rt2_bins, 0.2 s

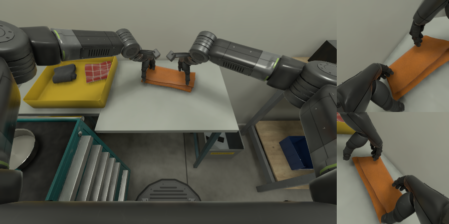R 590 -73 74, -2 -1 -100, 97 24 -2, 83, tips 15 -2 125, 21 96 126, 4 96 125, -13 97 122, -28 97 106. L 624 98 57, -5 2 -100, -94 34 5, 83, tips 15 2 124, 21 -95 126, 4 -96 126, -13 -96 122, -28 -96 107. Base. Head 0 55. Camera 74 0 533, 56 0 -83, 0 -100 0

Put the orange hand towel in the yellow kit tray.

0 130 131 122 128 132 141 36 128 128 128 128 128 128 128 128 128 128 128 128 128 128 128 128 128 126 128 129 127 34 128 128 128 128 128 128 128 128 128 128 128 128 128 128 128 128 128 128 128 128
